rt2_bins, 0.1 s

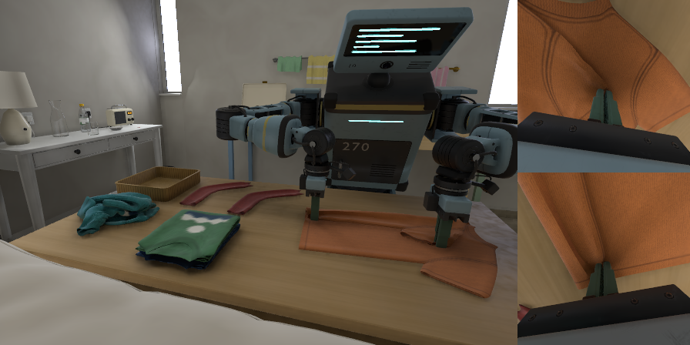R 465 -166 16, 0 0 -100, 100 0 0, 3. L 539 127 16, 0 0 -100, 100 2 0, 3. Base. Camera 1237 -122 354, -93 -25 -27, -26 97 0

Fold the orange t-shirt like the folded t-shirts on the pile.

0 127 128 128 128 128 128 250 127 128 128 128 128 128 241 128 128 128
